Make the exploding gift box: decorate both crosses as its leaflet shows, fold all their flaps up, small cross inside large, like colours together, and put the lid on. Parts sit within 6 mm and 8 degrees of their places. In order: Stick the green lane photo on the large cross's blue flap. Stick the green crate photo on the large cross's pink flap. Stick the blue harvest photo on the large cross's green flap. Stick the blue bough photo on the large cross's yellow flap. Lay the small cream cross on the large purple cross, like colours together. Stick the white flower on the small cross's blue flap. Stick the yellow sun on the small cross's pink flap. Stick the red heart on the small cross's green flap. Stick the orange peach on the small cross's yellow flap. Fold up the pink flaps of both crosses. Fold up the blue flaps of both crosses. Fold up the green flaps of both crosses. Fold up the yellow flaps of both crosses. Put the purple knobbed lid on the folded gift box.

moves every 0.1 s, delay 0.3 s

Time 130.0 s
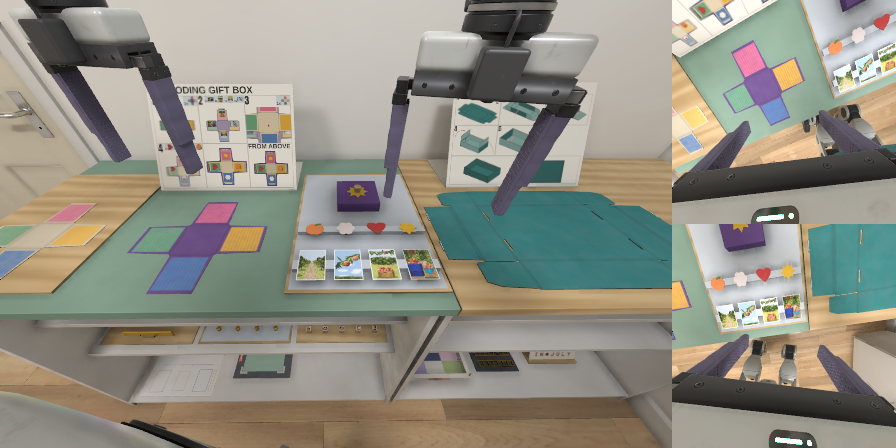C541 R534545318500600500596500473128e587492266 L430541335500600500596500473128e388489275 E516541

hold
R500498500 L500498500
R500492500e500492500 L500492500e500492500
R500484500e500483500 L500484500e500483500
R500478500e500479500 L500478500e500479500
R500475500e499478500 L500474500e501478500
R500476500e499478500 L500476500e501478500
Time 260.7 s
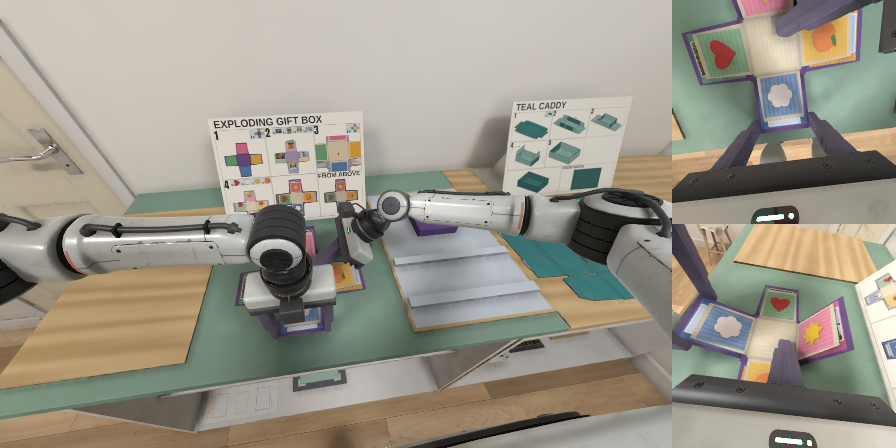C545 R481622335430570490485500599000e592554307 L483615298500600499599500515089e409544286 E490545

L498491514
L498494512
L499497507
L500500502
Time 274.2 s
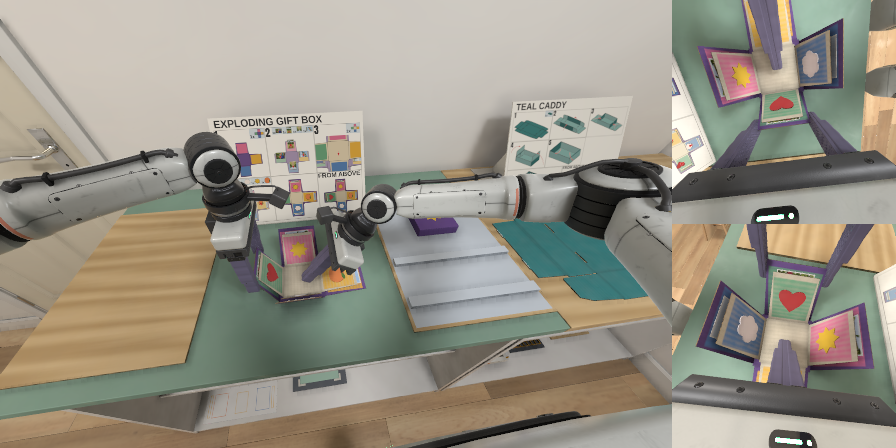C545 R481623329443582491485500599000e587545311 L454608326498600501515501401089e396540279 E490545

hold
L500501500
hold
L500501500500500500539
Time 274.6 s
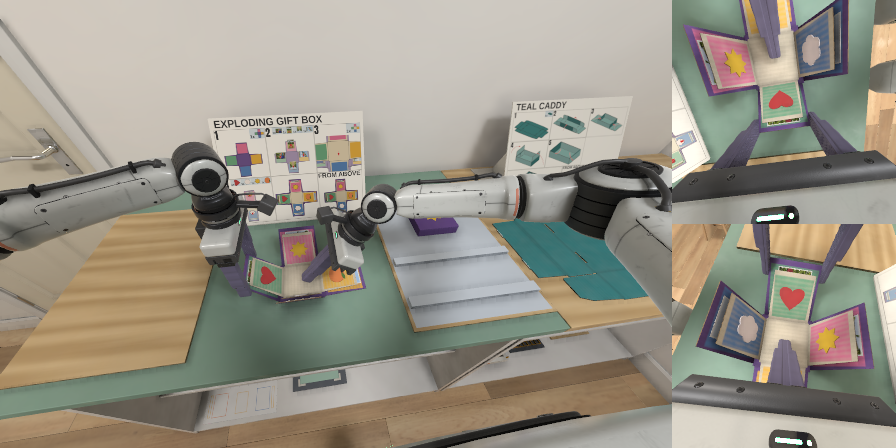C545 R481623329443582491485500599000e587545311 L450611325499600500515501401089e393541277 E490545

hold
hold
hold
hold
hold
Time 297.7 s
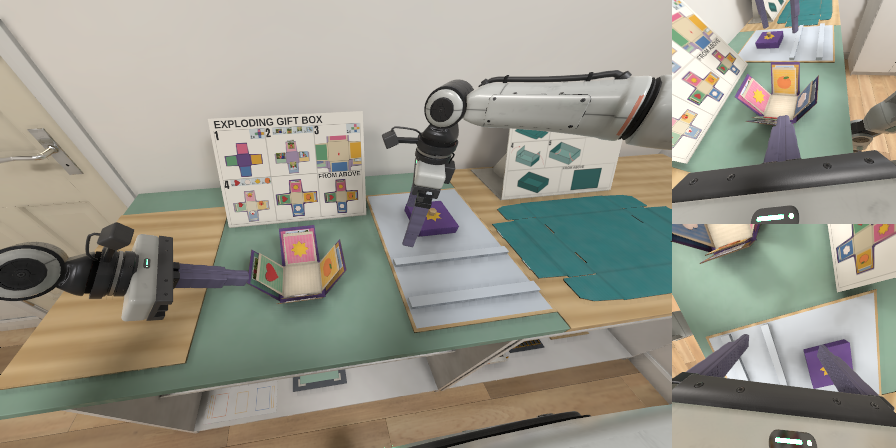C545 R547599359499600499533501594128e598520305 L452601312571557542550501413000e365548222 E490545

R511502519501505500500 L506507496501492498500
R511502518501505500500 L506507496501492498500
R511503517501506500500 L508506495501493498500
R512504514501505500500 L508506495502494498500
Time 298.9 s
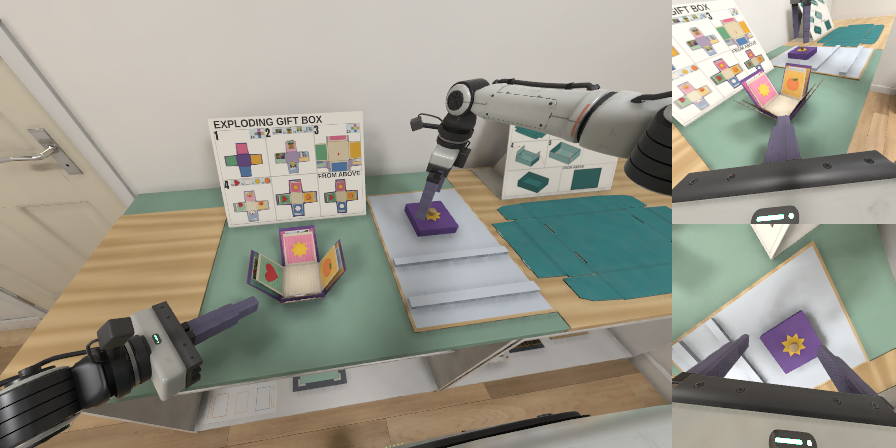C545 R564604379500600500555500584128e591527309 L460609306558545568576501435000e368558212 E490545

R512506503501503500500 L504504498502495498500
R505503501 L501501499
hold
hold
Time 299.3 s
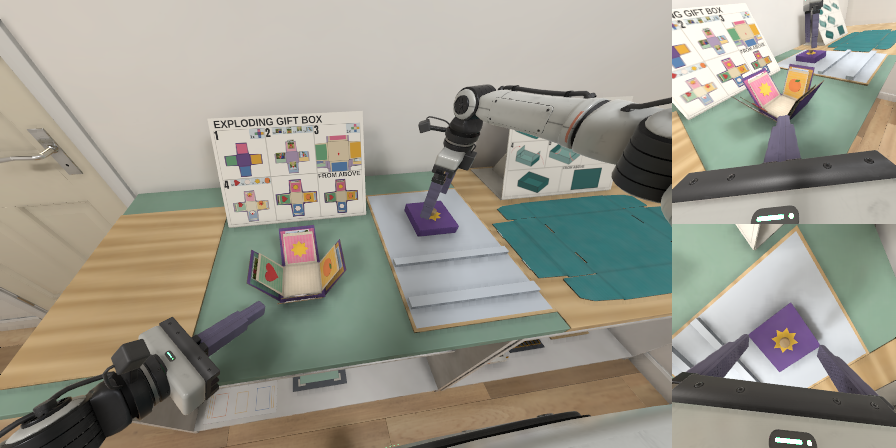C545 R570607381499600501560500580128e591529310 L463611305552540575582500443000e372568206 E490545

R500508499500500499460e498499501
R500517499499500499460
R499520499499500500460
R500518499500500500460
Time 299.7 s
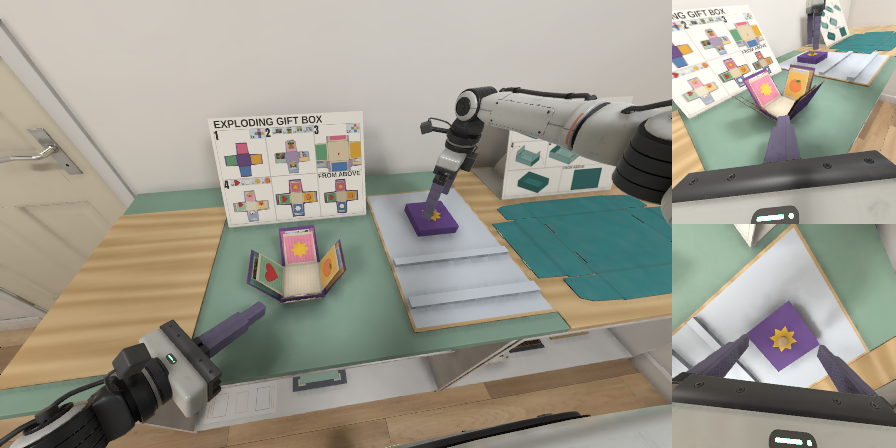C545 R570609381500600501560499580128e591529310 L462611305552540575582500443000e372568205 E490545

R500510500500500500460
R500502500500500500460
R499500500500500500465
R500500500
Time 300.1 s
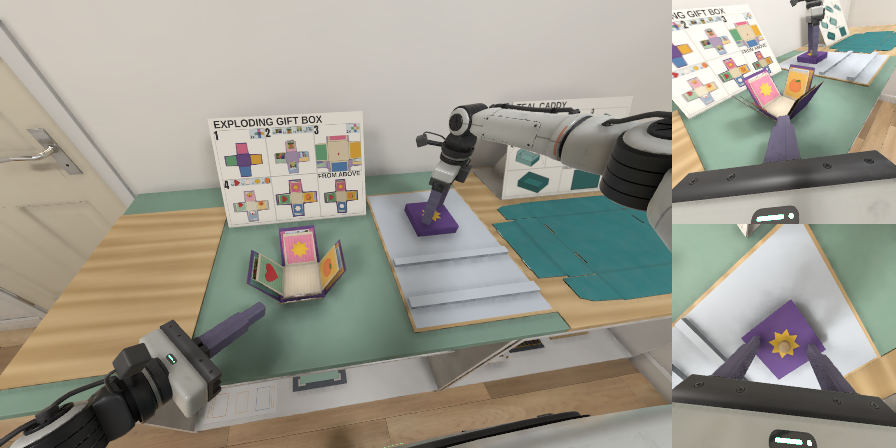C545 R570616381500600500560500580071e589533310 L462611305552540575582500443000e372568205 E490545

hold
hold
R500500500500500500475 L500500500500500500540
L500500500500500500540
L500500500500500500540
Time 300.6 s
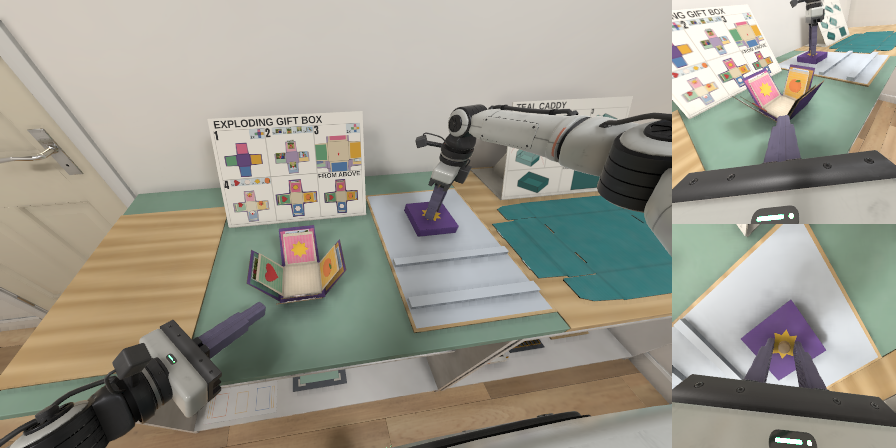C545 R570616381500600500560500580036e590533310 L462611305552540575582500443000e372568205 E490545

L500500500500500500540
L500500500500500500540
L500500500500500500540
L500500500500500500540
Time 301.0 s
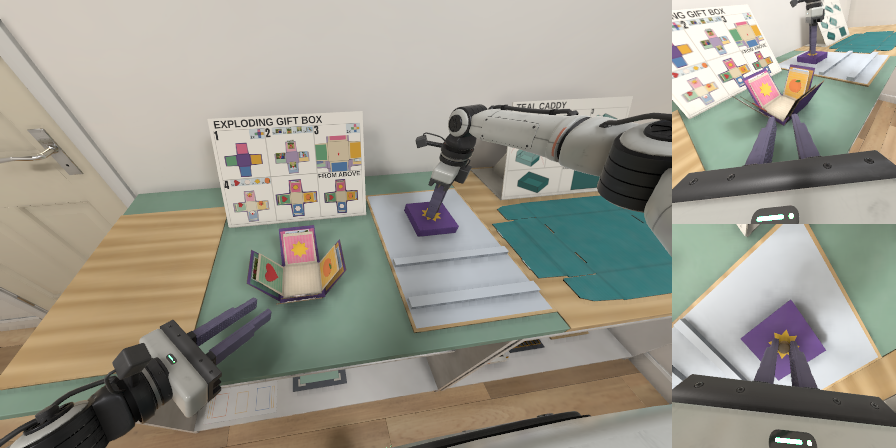C545 R570616381500600500560500580020e590533310 L462611305552540575582500443048e372568205 E490545

L500500500500500500540
hold
hold
R500498500
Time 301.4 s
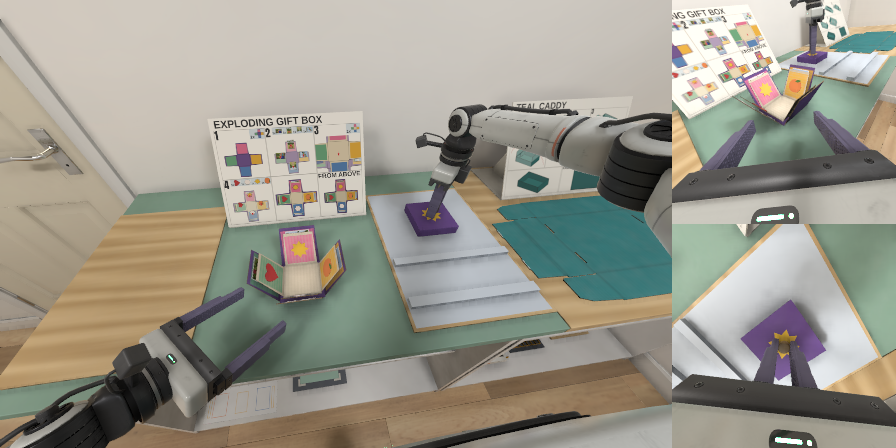C545 R570616381500600500560500580020e590533310 L462611305552540575582500443128e372568205 E490545

R500494500
R500489500
R500485500
R494478497
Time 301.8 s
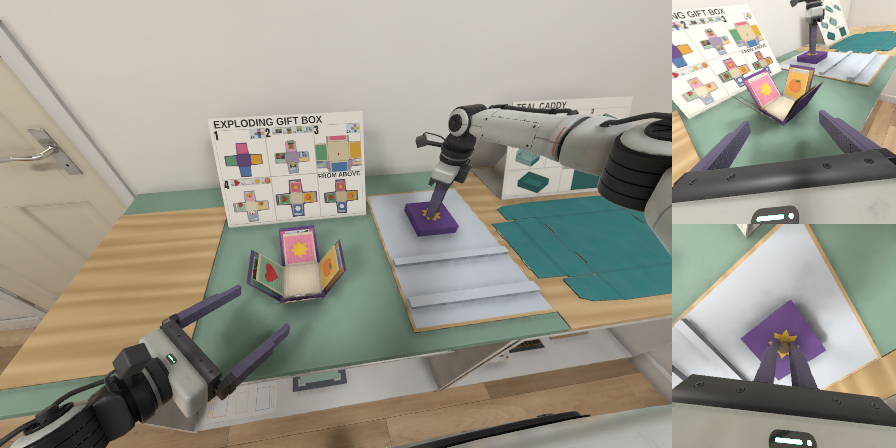C545 R570615381500600500560500580020e590532310 L462611305552540575582500443128e372568205 E490545

R484469491498500501500
R471468484496500502500e498482498
R459475476494499503500e494483500
R453480472493499504500e493488501
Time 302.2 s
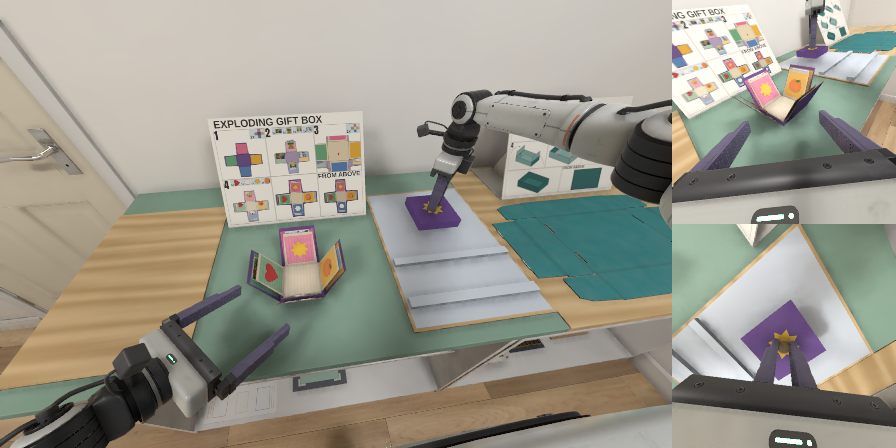C545 R566605379500600499560501580020e591528309 L462611305552540575582500443128e372568205 E490545

R451481471493500505500e492491502
R450482471493500505500e489492503
R449482472494500505500e487493504
R448483473493499505500e482494505
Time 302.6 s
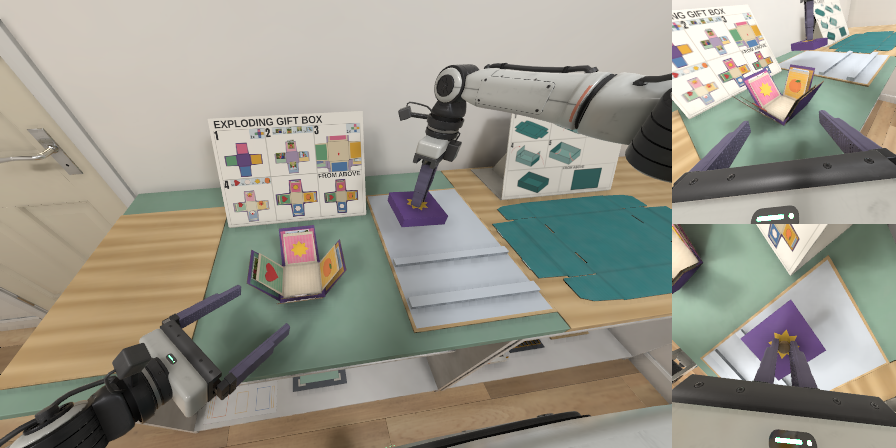C545 R547595367494599490559511580020e588521310 L462611305552540575582500443128e372568205 E490545

R447487475493499505500e479498506
R445493480493500505500e472501508 L498500502499500500500
R443499484493500505500e465505509 L495501505499501501500
R444503488494500505500e462509509 L497501509
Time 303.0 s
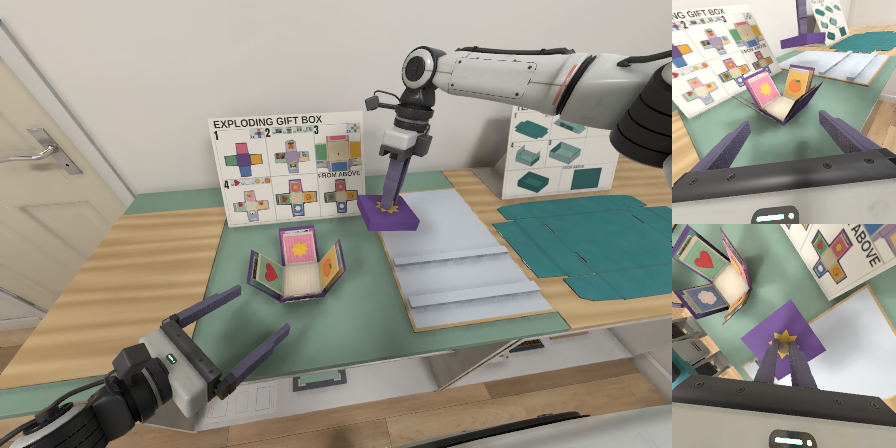C545 R524587355488597481558523579020e581519312 L463611305552540575582500443128e372568205 E490545

R447505491495500504500e461510506 L505501514
R457504493496500504500e467509504 L511500515
R471502495498500503500 L510500513
R484501497499500502500 L507500509
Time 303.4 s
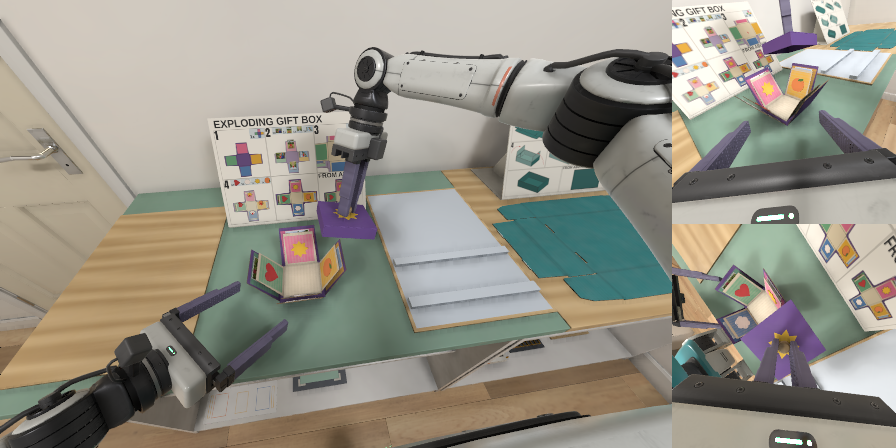C545 R499588349482594471556534576020e564522315 L462611309553541575582500442128e372569210 E490545

hold
hold
hold
hold
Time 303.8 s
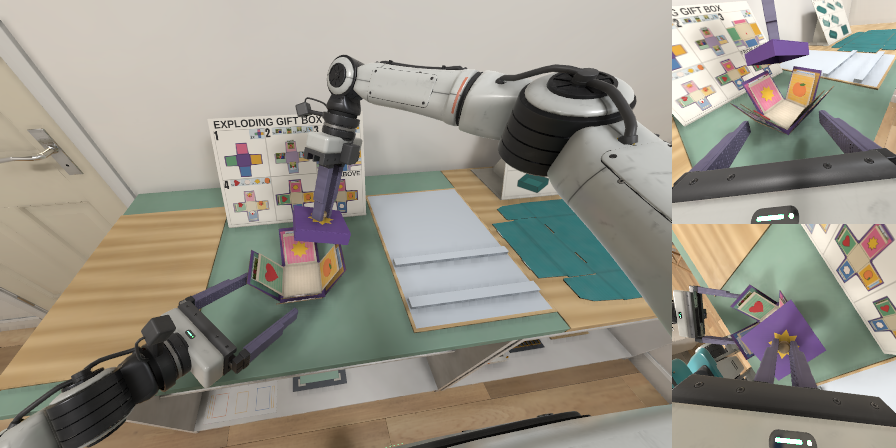C545 R490589347479593468555538575020e557524315 L465611313553541575582500442128e374573214 E490545

R501505497502500500500 L501499502500501499497
R502511495503501501500 L501499504
R502514497 L501499503
R501513499 L502499502500500500497
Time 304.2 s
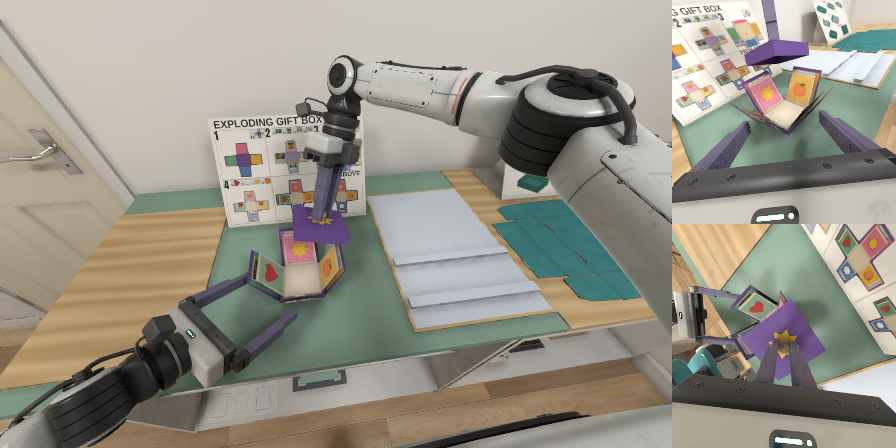C545 R491590347479593470555537575020e559524315 L466611313553540574581500442128e374572215 E490545

R498508497
R496502495 L501500501500500500497
R495499493501500500500 L502499502
R495498493501500499500 L502499503500500500497
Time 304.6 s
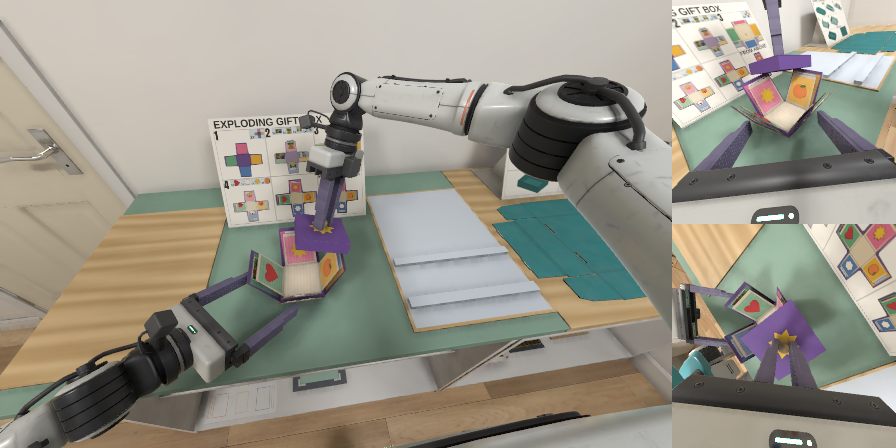C545 R491595346478593471555536575020e562526316 L466611314554540574581500441122e374573216 E490545

R496498495 L502499502
R497498496 L501499501500500500497
R498498496501500500500 L501498501
R498498497501500499500 L502498501500500500497
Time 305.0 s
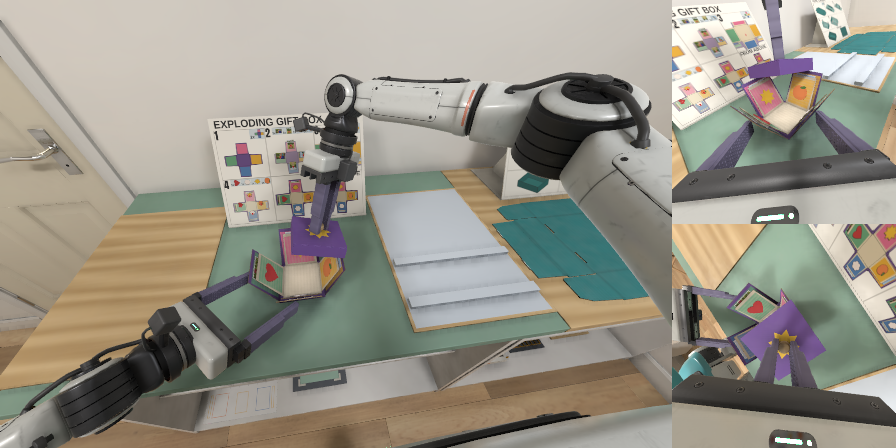C545 R489594343479594472555535576020e562525316 L467611316554540574581500441116e374574217 E490545

R497498497501500499500 L502499501
R497498496 L501499501500500500497
R497498496501500500500e498494500 L501499502
R497499497 L502498502500500500497
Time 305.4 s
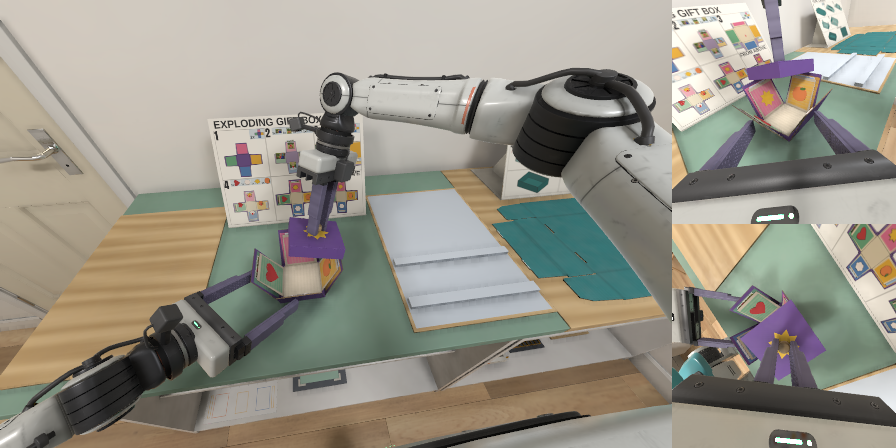C545 R488594341480594473556533576020e562524315 L467610316554540574581500441110e374574218 E490545

R497499497501500499500
R498499497 L501499501500500500497
R497498496501500499500 L501499501
R497499496 L501499502500500500497
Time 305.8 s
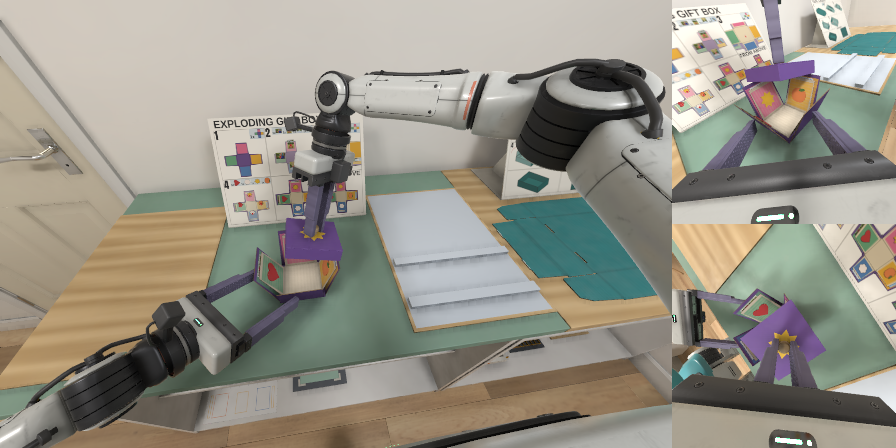C545 R487593340481595475556532577020e561522315 L468609317554541574581500441104e375574219 E490545

R497499497501499499500 L501499502
R497499497 L501499501500500500497
R497499496501500499500 L502499501
R498499496 L502499501500500500497
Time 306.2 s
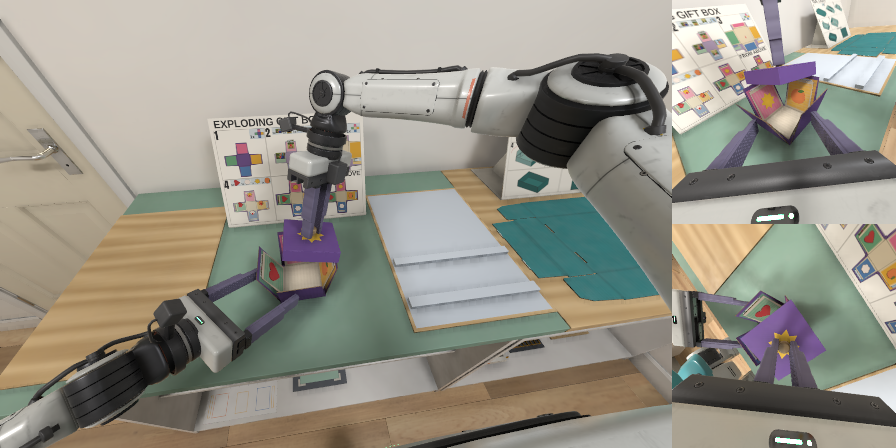C545 R485592338482595476556530577020e561521315 L468609317554541574581500441098e375575219 E490545

R498499497 L501499502
R497499497500500500500 L501499502500500500497
R497499496501500499500 L502500501
R497499496 L502500501500500500497
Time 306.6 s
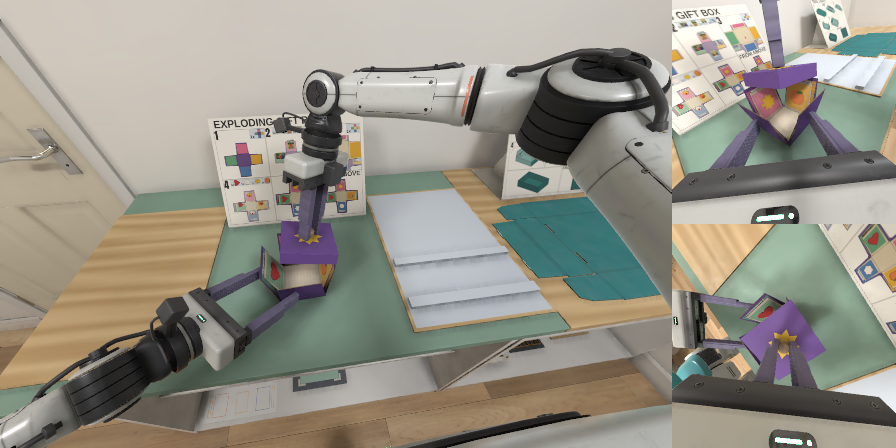C545 R484592337483596477556528578020e560520315 L469609318554541574581500441092e375575220 E490545

R498499497
R498499497 L501500501500500500497
R497499497501500500500 L501500502
R497499497501500499500 L501499502500500500497
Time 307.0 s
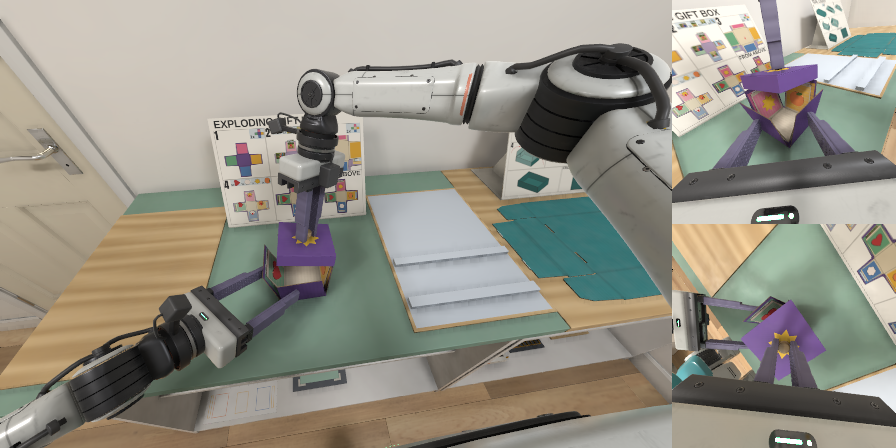C545 R483592335484596478557527578020e559519315 L470608318554541574581500441086e375576221 E490545

R498499497501500499500 L501499501
R498500496 L501500501500500500497
R497500496 L502500501
R497499497501500500500 L502500502500500500497
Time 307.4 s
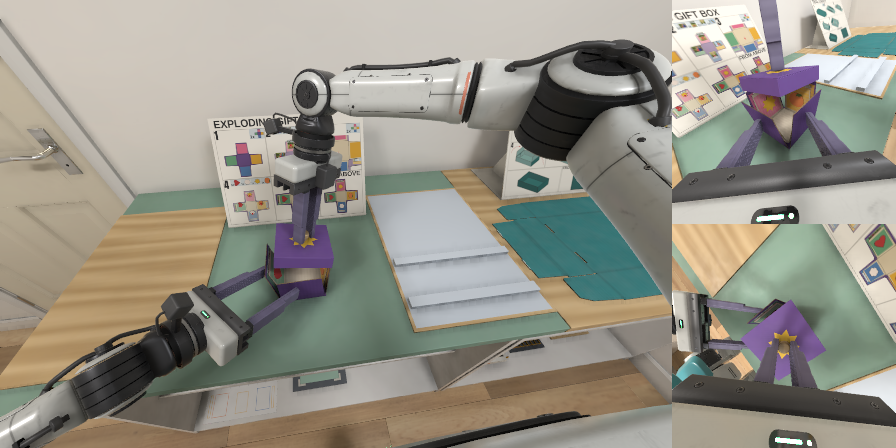C545 R482591334485597479557525578020e559518314 L470608319554541574581500441080e376576222 E490545

R497499497501500499500
R497500497 L501499501500500500497
R497500496 L501499501
R498500496501500500500 L502500502500500500497
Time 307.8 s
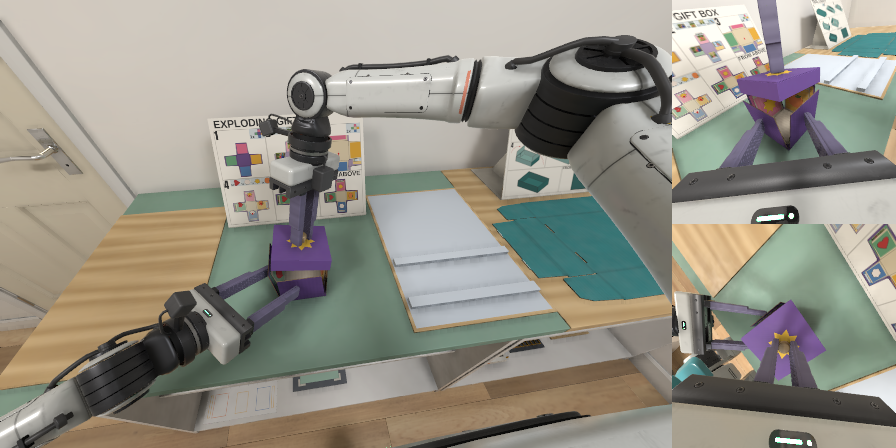C545 R481591332486597481557524579020e558517314 L471608320554541574581500441074e376577222 E490545

R498500497
R498500498 L501500502500500500497
R498500498500500499500
hold
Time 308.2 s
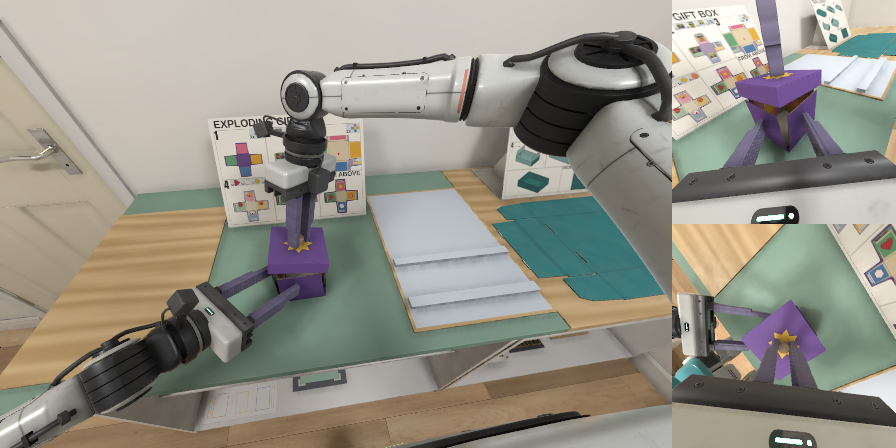C545 R480591331486597482557523579020e558517314 L471608320554541574581500441068e377577223 E490545

hold
hold
hold
R499503499505500497500
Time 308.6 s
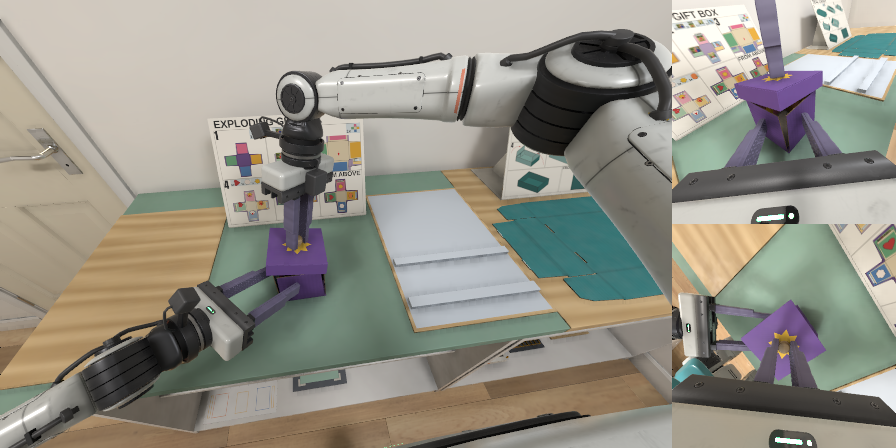C545 R479591330487598482557522579020e557517314 L472608321554541574581500441065e377577224 E490545

R498506497511500493500e487484495
R496507495513500491500
R497508495511500491500
R498506497506500495500
hold
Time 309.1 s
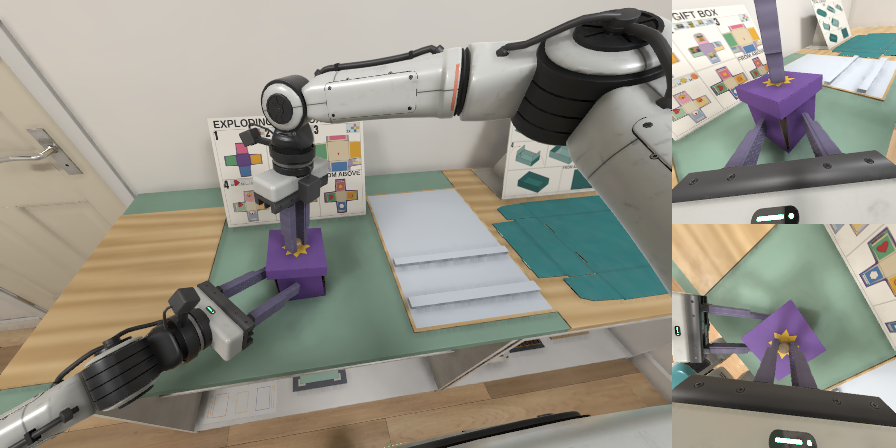C545 R478593329496600495559506581020e552512312 L472608321554541574581500441065e377577224 E490545

R500501500500500500500
hold
hold
hold
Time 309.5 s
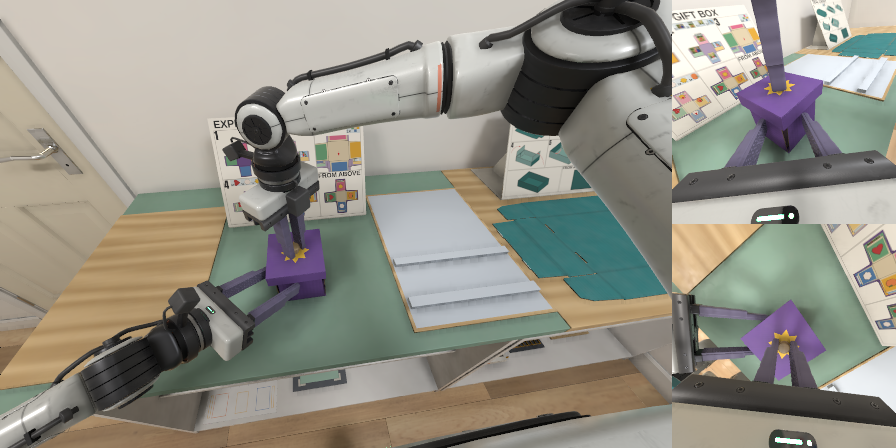C545 R478595329500600501559499581020e549510311 L472608321554541574581500441065e377577224 E490545

hold
R500501500 L499502498
R500503500 L496503495
R501504501 L494503492
R501505501 L493503490
R501505502 L491502488
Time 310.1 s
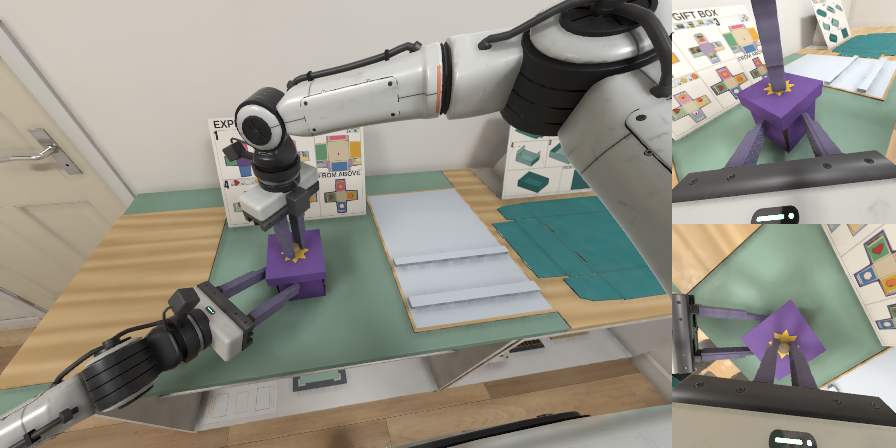C545 R478595329501600501559499581020e549511311 L471608320554541574581500441065e376577222 E490545

R502504503 L490501486
R502504503 L491499488
R501503502 L493498491
R500503501500499500500 L496498494
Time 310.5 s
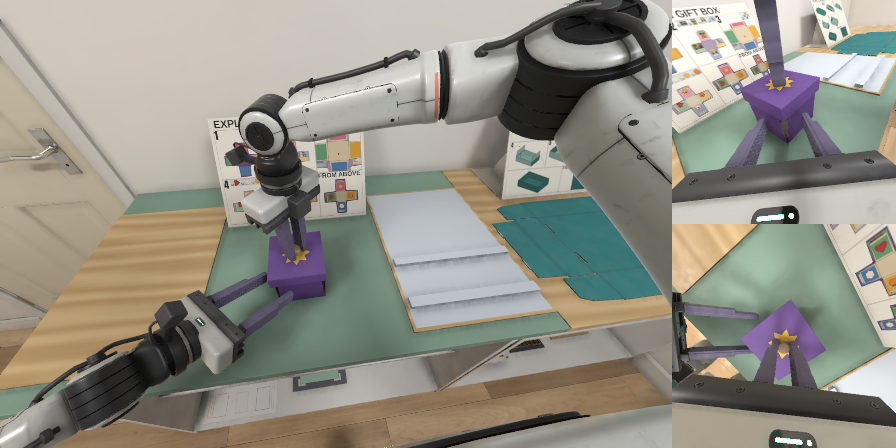C545 R478598329501600501559499581020e549512312 L467609315554541574581500441065e374573216 E490545

R500503500 L497499496
R500501500 L499499498
R500500500
L500500500
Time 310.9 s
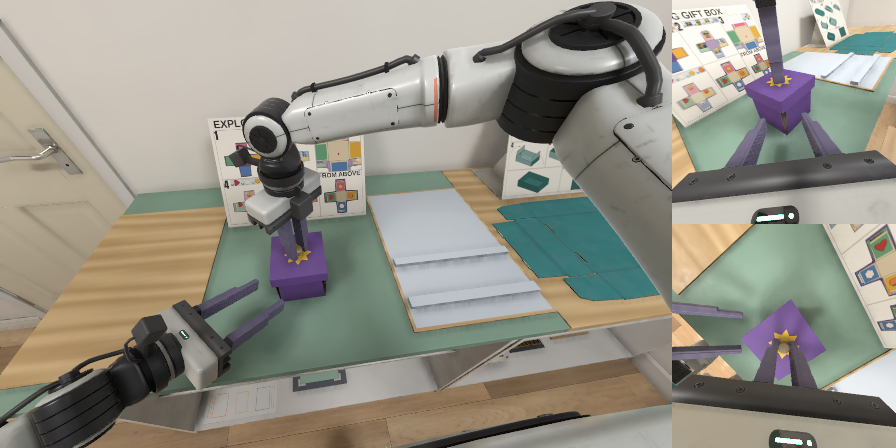C545 R479599330500600501558499581020e549513312 L465609311554541574581500441065e372570213 E490545

hold
hold
R500500500501500500530
hold
hold
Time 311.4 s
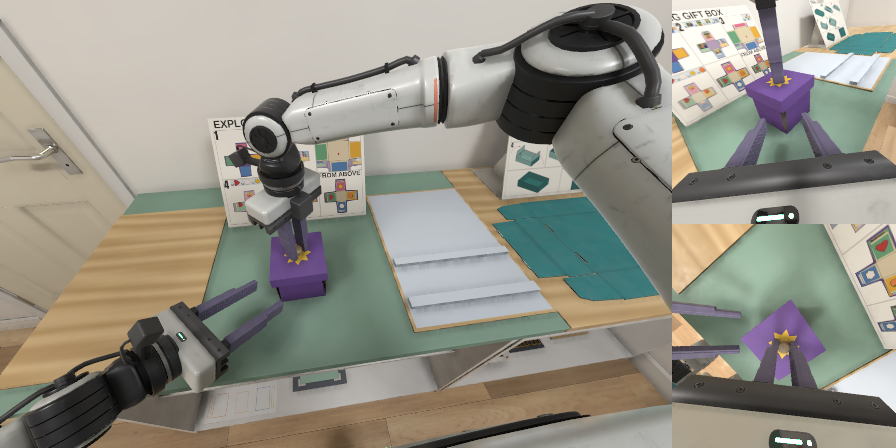C545 R479599330500600501558499581020e549513312 L465608311554541574581500441065e372569213 E490545

hold
hold
hold
hold
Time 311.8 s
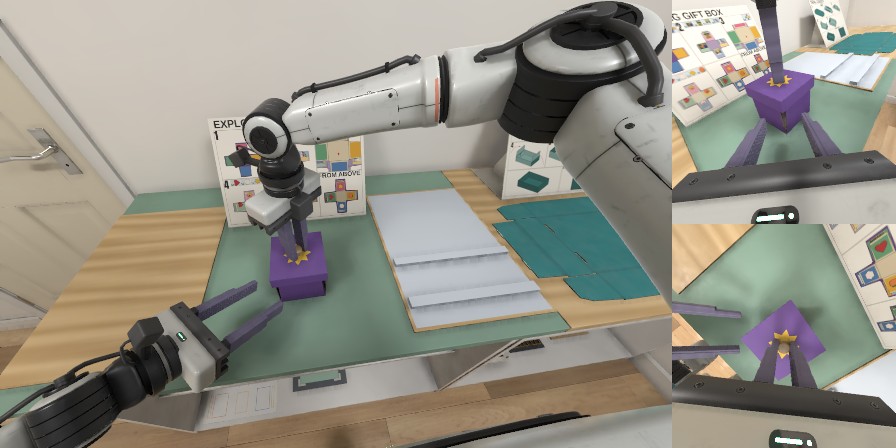C545 R479599330500600501558499581039e549512312 L465609311554541574581500441065e372569213 E490545

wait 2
Le504507493
Le508513488
Le509515487
Le510515488
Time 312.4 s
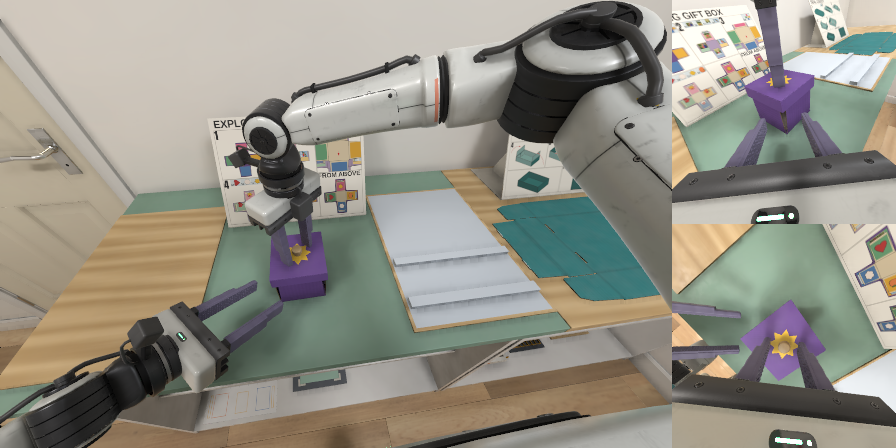C545 R479599330500600501558499581050e549512312 L465608311554541574581500441065e373571212 E490545

Le511516487
Le513517487
Le514517487
Le516518486
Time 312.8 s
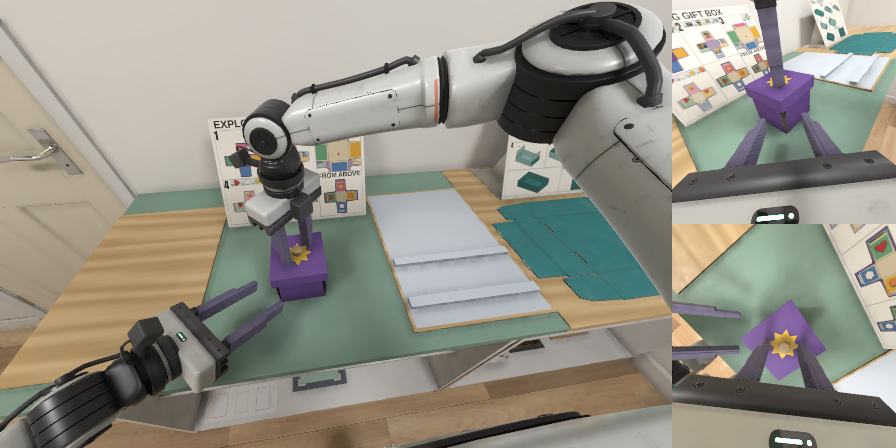C545 R479599330500600501558499581050e549512312 L465609311554541574581500441065e377577206 E490545

Le519519486
Le522520486
Le525521486
Le528522486
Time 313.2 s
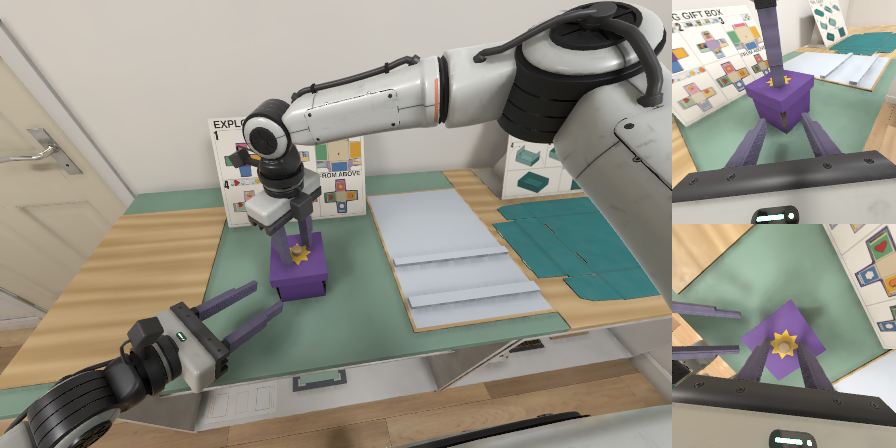C545 R479599330500600501558499581050e549512312 L465609311554541574581500441065e384585200 E490545

Le531522487
Le535522488
R500496500 L496499500500501501500e524514492
R500487500 L489498498499503501500e497498500
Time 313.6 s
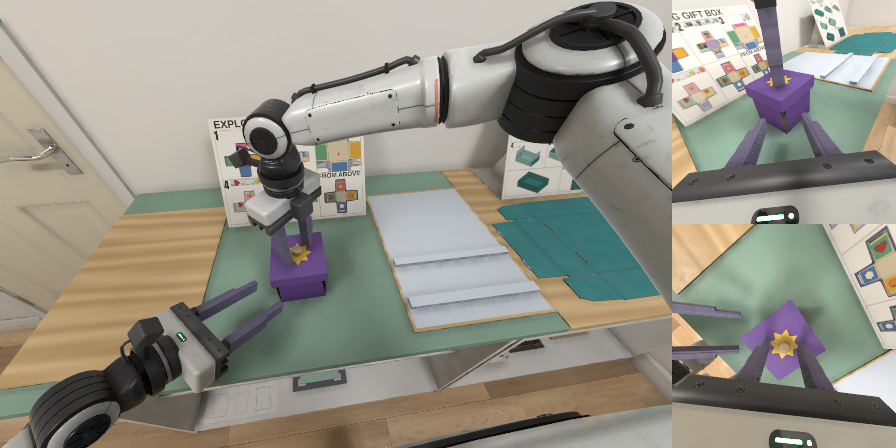C545 R479599330500600501558499581050e549512312 L465609311554541574581500441065e396594194 E490545

R505476500 L477495496497507502500e467478506
R515468500 L462491494496512504500e452463510
R530469501 L453487493496515504500e454458510
R548479501e545485494 L451485493497516503500e466464509
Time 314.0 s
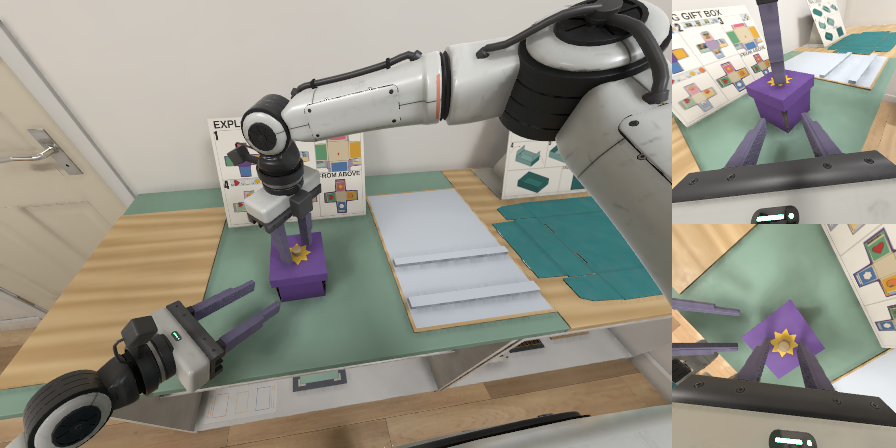C545 R479595330500600502558499581050e551509311 L461608310556542571579500438065e395593193 E490545

R559487501e554490492 L458485494498515502500
R562490501e556495489 L471489495499511501500
R554492501499500499500e547498488 L483494497499506500500
R537494501 L493498499
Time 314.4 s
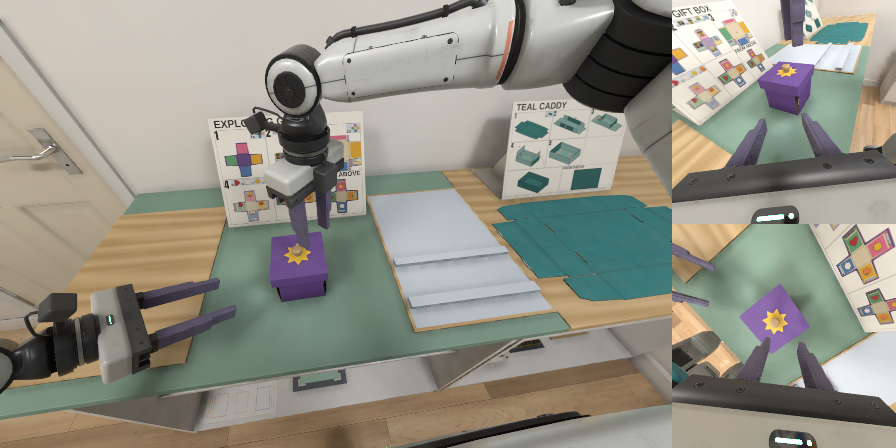C545 R495583331500600502558498581050e570503308 L441602307568549555563500422065e380578197 E490545

R521497501
R509499500
hold
hold
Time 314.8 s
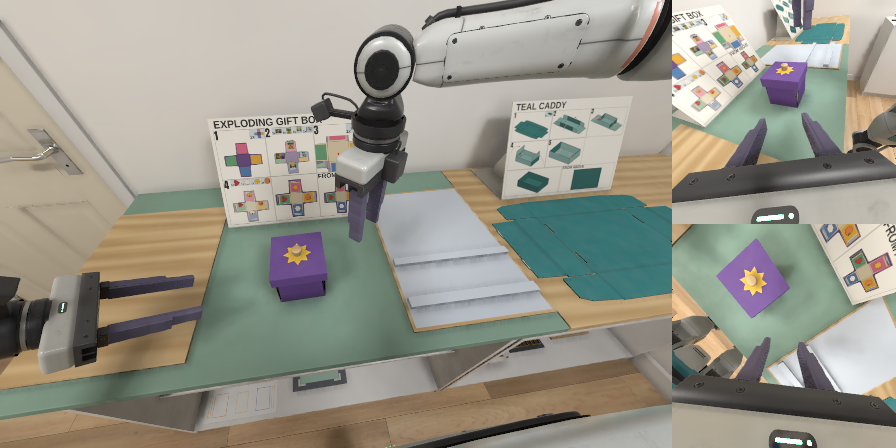C545 R515580331500600501558499581050e586503304 L434600306572550549556499417065e378577199 E490545

hold
hold
hold
hold
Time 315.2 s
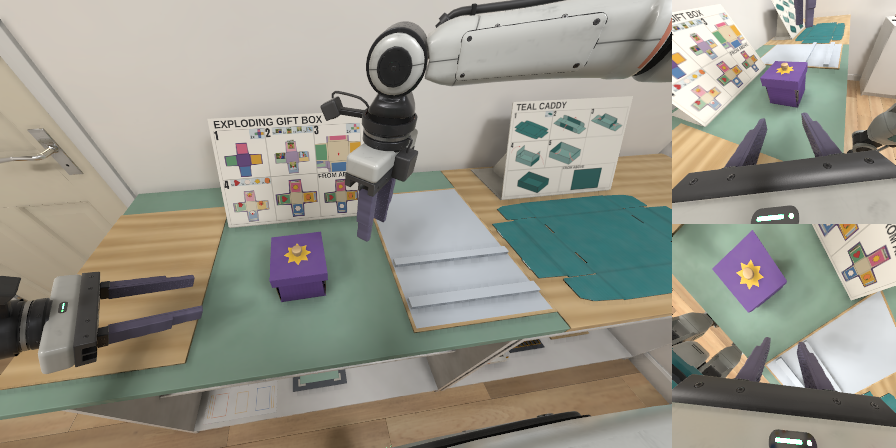C545 R517580331501600501558499581050e586503304 L434600306572550549556499417065e379577199 E490545

hold
hold
hold
hold
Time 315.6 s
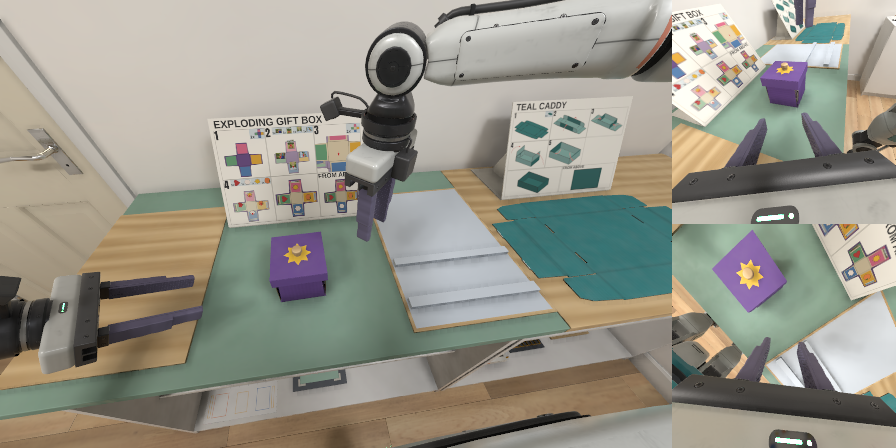C545 R517580331501600501558499581050e586503304 L434600306572550549556499417065e378577199 E490545

hold
hold
hold
hold
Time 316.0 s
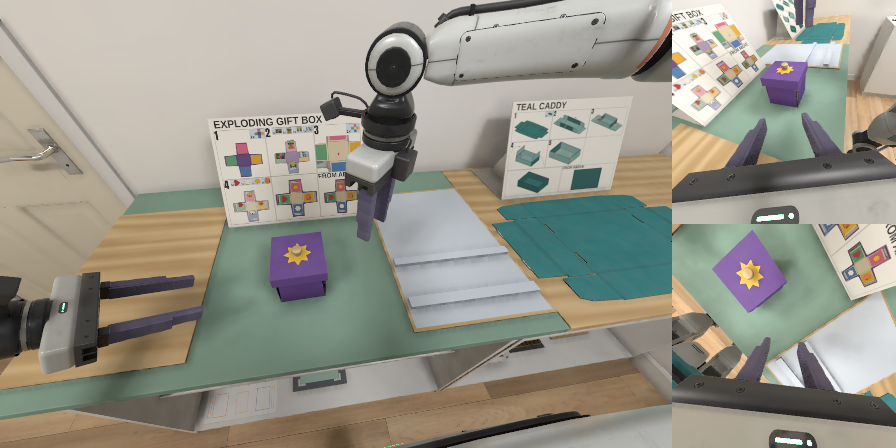C545 R517580331501600501558499581050e586503304 L434600306572550549556499417065e379577199 E490545

done
